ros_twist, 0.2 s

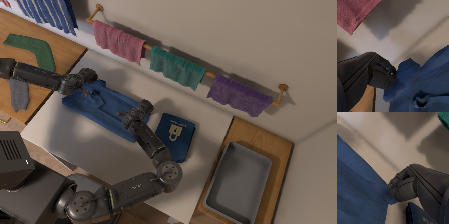R 588 -158 855, 23 0 -97, 97 -1 23, 0, tips 15 37 103, 17 49 106, 4 46 105, -11 40 102, -23 42 92. L 587 127 904, 24 0 -97, -97 0 -24, 0, tips 12 -43 100, 18 -50 105, 2 -49 104, -10 -45 102, -23 -46 91. Base. Camera 107 -426 1999, 41 12 -90, 44 -90 8

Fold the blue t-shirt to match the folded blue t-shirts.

right_twist: {linear: {x: -0.034, y: 0.004, z: -0.003}, angular: {x: -0.02, y: -0.14, z: 0.00}}
right_gripper: {position: 0.000}
right_thumb: {thumb_x: 0.000, thumb_y: 0.000, thumb_z: 0.000}
right_index: {index_x: 0.000, index_y: 0.000, index_z: 0.000}
right_middle: {middle_x: 0.000, middle_y: 0.000, middle_z: 0.000}
right_ring: {ring_x: 0.000, ring_y: 0.000, ring_z: 0.000}
right_little: {little_x: 0.000, little_y: 0.000, little_z: 0.000}
left_twist: {linear: {x: -0.088, y: 0.006, z: -0.013}, angular: {x: 0.00, y: -0.11, z: 0.00}}
left_gripper: {position: 0.000}
left_thumb: {thumb_x: 0.000, thumb_y: 0.000, thumb_z: 0.000}
left_index: {index_x: 0.000, index_y: 0.000, index_z: 0.000}
left_middle: {middle_x: 0.000, middle_y: 0.000, middle_z: 0.000}
left_ring: {ring_x: 0.000, ring_y: 0.000, ring_z: 0.000}
left_little: {little_x: 0.000, little_y: 0.000, little_z: 0.000}
cmd_vel: {linear: {x: 0.000, y: 0.000}, angular: {z: 0.00}}
